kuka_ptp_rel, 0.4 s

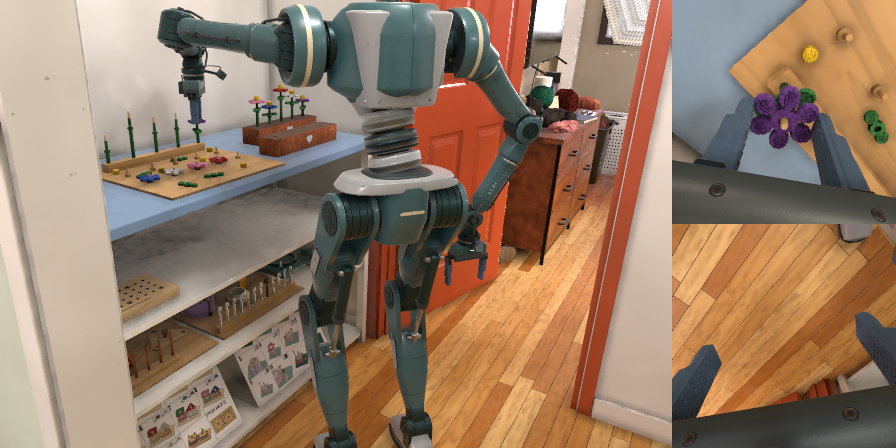R joints 1 48 -82 74 -164 27 -111, 106 -340 502, 0 0 -100, -1 100 0, 110. L joints 101 52 -114 71 -79 77 -91, 542 399 968, 0 0 -100, -96 30 0, 47. Torso joints 432. Base. Camera -1232 600 1283, 87 -33 -36, -35 -94 1

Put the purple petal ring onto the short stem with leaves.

L: PTP_REL {A1 -0.25, A2 -0.03, A3 0.00, A4 -0.10, A5 -0.03, A6 -0.23, A7 -0.05}
L: GRIP(58.2)
